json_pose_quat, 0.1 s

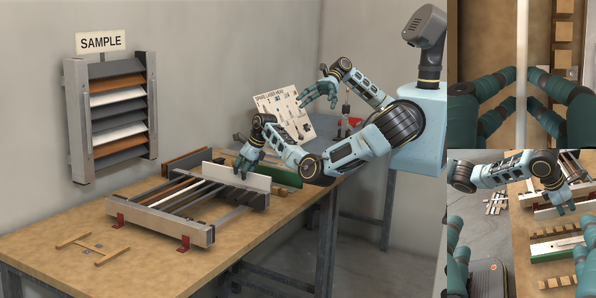R 468 -151 321, 5 88 -48, 98 -13 -13, 112, tips 19 -66 131, 19 66 131, -19 66 131, -19 -66 131. L 637 84 74, 39 0 -92, 1 -100 0, 4, tips 19 10 130, 19 -10 130, -19 -10 131, -19 10 131. Base. Camera -268 1553 694, 53 -79 -29, -83 -56 1
{"right": {"position": [0.468, -0.151, 0.321], "rotation": [0.378, -0.667, -0.542, -0.345], "gripper": 0.112, "thumb": [0.019, -0.066, 0.131], "index": [0.019, 0.066, 0.131], "middle": [-0.019, 0.066, 0.131], "ring": [-0.019, -0.066, 0.131]}, "left": {"position": [0.637, 0.084, 0.074], "rotation": [0.001, -0.979, -0.005, -0.202], "gripper": 0.004, "thumb": [0.019, 0.010, 0.130], "index": [0.019, -0.010, 0.130], "middle": [-0.019, -0.010, 0.131], "ring": [-0.019, 0.010, 0.131]}, "base": [0.000, 0.000, 0.000]}

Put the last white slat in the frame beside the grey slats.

{"right": {"position": [0.468, -0.151, 0.322], "rotation": [0.377, -0.667, -0.543, -0.345]}, "left": {"position": [0.634, 0.090, 0.138], "rotation": [0.004, -0.978, 0.013, -0.209], "gripper": 0.000, "thumb": [0.019, -0.007, 0.121], "index": [0.019, 0.018, 0.113], "middle": [-0.019, 0.020, 0.113], "ring": [-0.019, -0.020, 0.112]}}
